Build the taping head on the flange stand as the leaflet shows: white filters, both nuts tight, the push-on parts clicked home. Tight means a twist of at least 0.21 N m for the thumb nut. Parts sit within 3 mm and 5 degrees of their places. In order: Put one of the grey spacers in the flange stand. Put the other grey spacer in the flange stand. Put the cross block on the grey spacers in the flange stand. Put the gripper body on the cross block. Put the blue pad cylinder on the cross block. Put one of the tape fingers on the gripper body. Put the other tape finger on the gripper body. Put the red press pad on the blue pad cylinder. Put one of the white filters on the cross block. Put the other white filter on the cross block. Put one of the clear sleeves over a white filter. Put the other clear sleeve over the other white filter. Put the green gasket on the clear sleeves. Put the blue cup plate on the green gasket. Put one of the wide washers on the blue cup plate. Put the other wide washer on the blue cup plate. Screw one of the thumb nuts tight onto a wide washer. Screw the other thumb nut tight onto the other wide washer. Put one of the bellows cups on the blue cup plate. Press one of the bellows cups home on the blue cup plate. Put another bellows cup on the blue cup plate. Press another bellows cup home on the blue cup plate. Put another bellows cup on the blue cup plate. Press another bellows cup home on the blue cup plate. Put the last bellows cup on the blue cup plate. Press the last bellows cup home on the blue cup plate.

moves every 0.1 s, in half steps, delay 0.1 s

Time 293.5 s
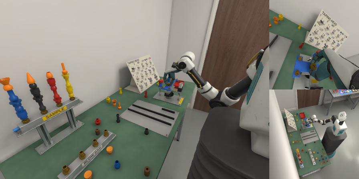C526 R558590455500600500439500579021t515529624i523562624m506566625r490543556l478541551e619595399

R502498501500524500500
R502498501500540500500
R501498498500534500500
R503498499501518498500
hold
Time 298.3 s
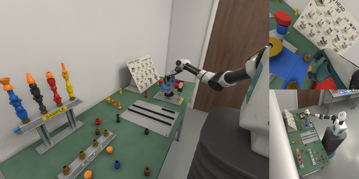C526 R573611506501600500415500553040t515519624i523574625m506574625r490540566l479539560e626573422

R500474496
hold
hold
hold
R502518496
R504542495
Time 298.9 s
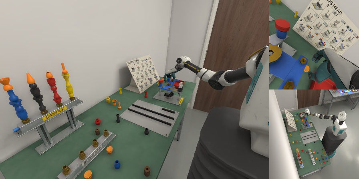C526 R573609506500600500415500553040t515519624i523574625m506574625r490540566l479539560e626572423

R504556495
R502548496
R500538496
R502528496
R500516496
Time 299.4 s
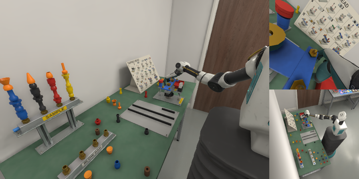C526 R574621506500600500415500553040t515519624i523574625m506574625r490540566l479539560e624575421

hold
hold
R502494496
hold
R501484498
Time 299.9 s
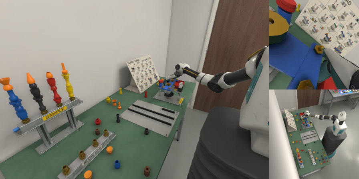C526 R574622506500600500415500553040t515519624i523574625m506574625r490540566l479539560e624575420

R498464499
R496446498
R497442497
R499448497
R501454498
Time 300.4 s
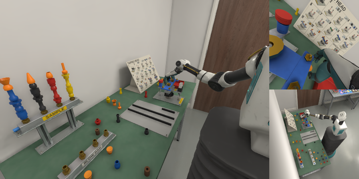C526 R573612506501600500415500553040t515519624i523574625m506574625r490540566l479539560e626573422

R501466498
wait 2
R500496496
hold
R502500496
R502520496
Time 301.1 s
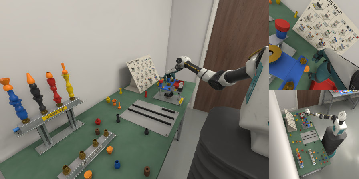C526 R573609506500600500415500553040t515519624i523574625m506574625r490540566l479539560e626572423

R502542494
R502552494
R502548496
R502538496
R502528496
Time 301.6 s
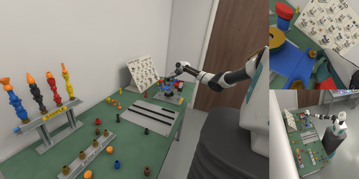C526 R574620506500600500415500553040t515519624i523574625m506574625r490540566l479539560e625575421

R502514496
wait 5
R500494496
hold
hold
hold
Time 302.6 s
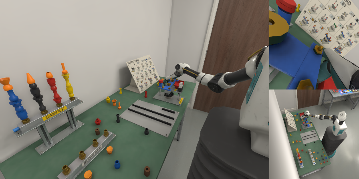C526 R574622506500600500415500553040t515519624i523574625m506574625r490540566l479539560e624575420

R499474497
R498454499
R498440499
R499444497
R499450497
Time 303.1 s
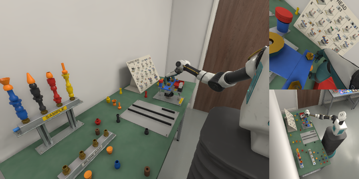C526 R573613506500600500415500553040t515519624i523574625m506574625r490540566l479539560e626573422

R499460497
R499472497
hold
hold
hold
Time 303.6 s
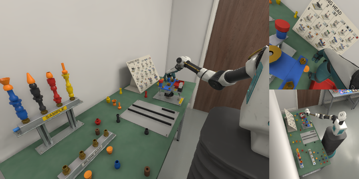C526 R573608506500600500415500553040t515519624i523574625m506574625r490540566l479539560e626572423

R502520494
R504542495
R503556493
R502548496
R502540494
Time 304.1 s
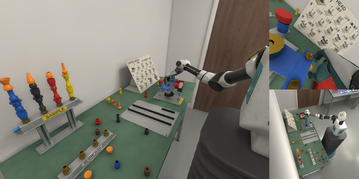C526 R574618506500600500415500553040t515519624i523574625m506574625r490540566l479539560e625574421

R502528496
R500514496
hold
hold
hold
R499476497
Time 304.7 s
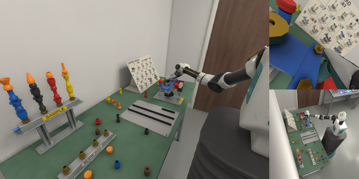C526 R574622506500600500415500553040t515519624i523574625m506574625r490540566l479539560e625575420

R498454499
R498440499
R499444497
R499450497
R499458497
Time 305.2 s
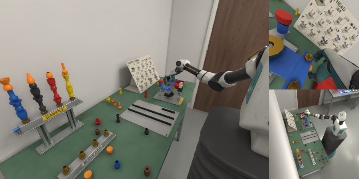C526 R573612506501600500415500553040t515519624i523574625m506574625r490540566l479539560e626573422

R500474496
hold
hold
R501496498
hold
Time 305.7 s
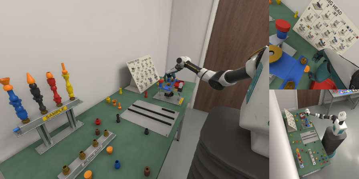C526 R573608506500600500415500553040t515519624i523574625m506574625r490540566l479539560e627572423

hold
R502518496
R504542495
R505556493
R502548494
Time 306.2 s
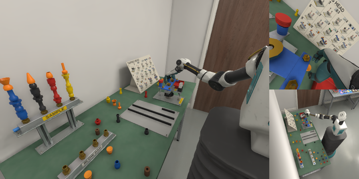C526 R574615506500600500415500553040t515519624i523574625m506574625r490540566l479539560e626574421

R500540496
R499528497
R499514497
hold
R502496496
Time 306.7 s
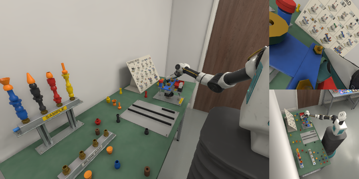C526 R574622506500600500415500553040t515519624i523574625m506574625r490540566l479539560e624575420

hold
hold
Rt500511500i500490500m501489500
hold
Rt500511500i500490500m500489500
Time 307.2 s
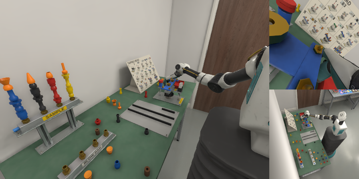C526 R574622506500600500415500553025t515527624i523567625m507566625r490540566l479539560e625575420

Rt501500500i500501500m499500500
Rt501503499i500501500m500499499r500500499l500500499
Rt501508497i500498499m500498498r500500497l500500497
R500480496t500511497i500494499m500494498l501500497
R500452496t500509498r500500497
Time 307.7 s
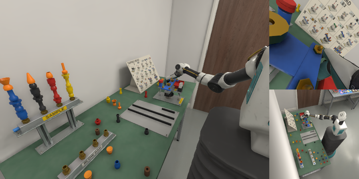C526 R574622506500600500415500553019t516531623i524566625m506564625r490540563l479539557e625575420

R501422498i499495499r500500497l501501497
R501402498
R501392498t501509498m500495499r500500497l500500498
R500392496i499495499r500501497l500500498
R500392494
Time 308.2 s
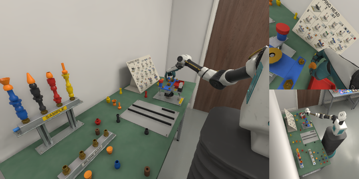C526 R574599506500600501415500553017t515531624i523564625m506563625r490540559l479539554e628569424

R499396487500498500500m500494498r500501498l500501498
R499414467500496500500
R496444442500492500500t501509498i500495499r500501498
R495472424500488500500
R495488424498488499500m499495498l500501499
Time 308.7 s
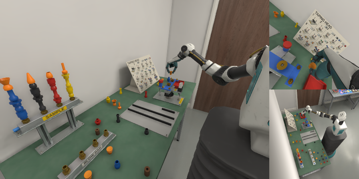C526 R573582496500600501412500548016t516531624i523563625m507562625r490542557l479540552e636566425

R495496444498492499500r499501499
R495498470
hold
R499498497
hold
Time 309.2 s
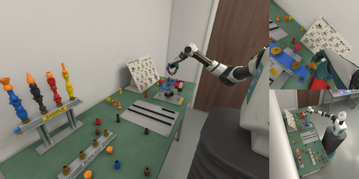C526 R572582489501600500411501545016t516532624i524563625m506561625r490542556l478541551e641566424

R501498498
R502504501
R502512501t501509498i499494499r500501500
R502514501
R501510498
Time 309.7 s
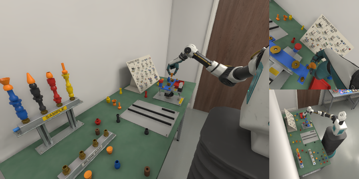C526 R573584490501600500411501545015t516532624i524563626m506561624r490543556l478541551e642566424

R499508497
R499510497
R499506497
hold
hold
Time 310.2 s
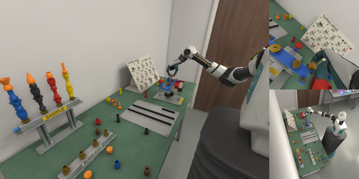C526 R572587490501600500411500545016t516531624i524563626m506561625r490543556l478541551e642567423

hold
hold
R500498496t500506499i499497499m500498500
Rt500501500i500499500m500499500
R501500498t500498500i500502500m500502500
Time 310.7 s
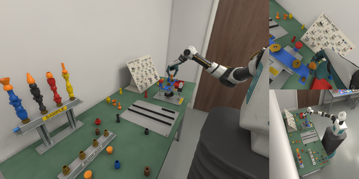C526 R573587490501600500411501545019t515530625i524565626m506562625r490543556l478541551e642567423

R501496498t500497500i500504500m500504500
R500476496t500493499i499507499m500508499r500499502l500499501
R496454498m501508499r500500504l501497503
R476460512t500497500i500502500m501504500r500498506l501498505
R455482520499500502500r500499503l501499503
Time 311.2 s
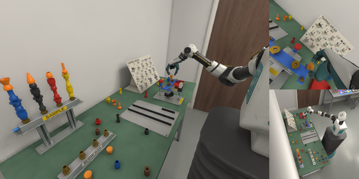C526 R571581491501600501411500545034t515523624i523572625m506571624r490542560l479539554e638566425

R459504515i500499500m500499501r500500502l500500502
R480512507r500500502l500500502
R498518499
R502518494r500500502
R502522494r500500502l501500502
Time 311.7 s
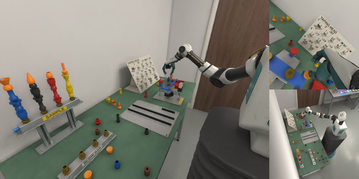C526 R566583493500600500411500545031t515525624i523570625m506570625r490541563l478539557e629569424

R501526498
Rt499497500
R498524499r500499501l500500501
Rt500496501
Rt500495502
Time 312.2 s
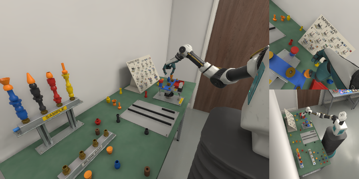C526 R566584493500600500411500545030t515525623i523570625m506570625r490541566l479539559e628569424

hold
R496508500500502500500
R493480506500506500500t500494502
R485466515501514503500
R474466526501528503500t500498500
R465480531502536501500t500502499
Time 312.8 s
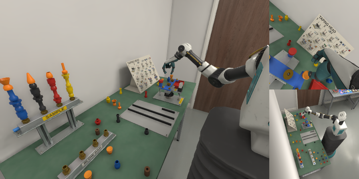C526 R565581496500600500414500551035t515520625i523570625m506570625r490541566l479539560e622568425

R464490535502540501500t500503499
R466496536502540501500
R467502538503540499500
R470524531501534498500
R478562521501524498500
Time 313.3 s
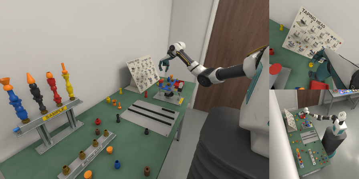C526 R556580505500600500436500577033t515523624i523570625m506570625r490541566l479539560e604567424

R490592509502514501500
R499600502
R501592498
R502580496
R500556496
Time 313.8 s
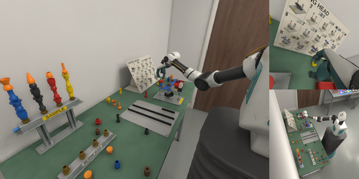C526 R554602508500600500442500582033t515523624i523570625m506570625r490541566l479539560e604574419

R500526496
hold
hold
hold
B500498501
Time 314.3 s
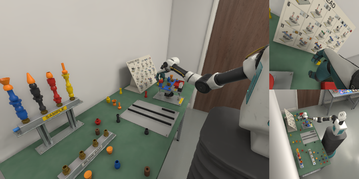C526 R554608508500600500442500582033t515523624i523570625m506570625r490541566l479539560e604575418

B500493502
B500486504
B500478506
R504498502 B500470508
B500463510
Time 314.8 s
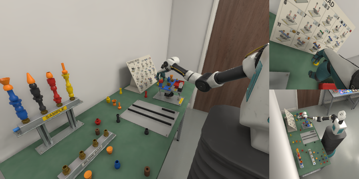C526 R556608514500600500441500581033t515523624i523570625m506570625r490541566l479539560e608575425

B500458511
B500454512
B500451513
B501449514
B501448515
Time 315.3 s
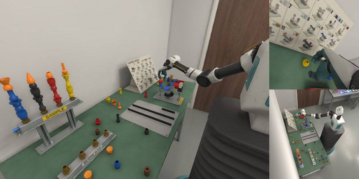C526 R562608531500600500437500578033t515523624i523570625m506570625r490541566l479539560e618575445

B500448514
B500449514
B500453513
B500456512
B500462510
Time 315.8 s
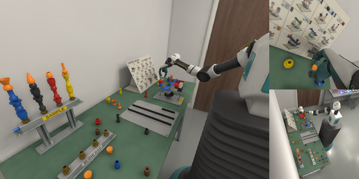C526 R568608550500600500434500575033t515523624i523570625m506570625r490541566l479539560e628575466

B500467509
B500475507
B500482505
B500490502
hold
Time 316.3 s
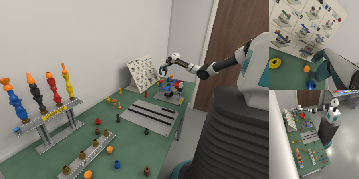C526 R570608558500600500432500573033t515523624i523570625m506570625r490541566l479539560e632575476

hold
hold
hold
hold
hold
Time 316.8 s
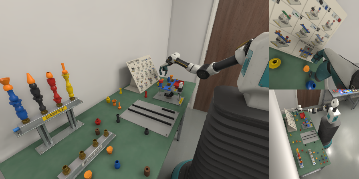C526 R570608558500600500432500573033t515523624i523570625m506570625r490541566l479539560e632575476

hold
hold
R501520494t500497500i500504500m500504500
R500544493
R500556493500498500500t500497500
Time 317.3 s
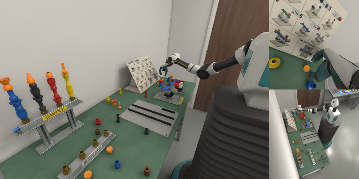C526 R570613558500600500432500573038t515521624i523573625m506573625r490541566l479539560e632576475

R500548496
R502538497
R503528495
R500514496
hold
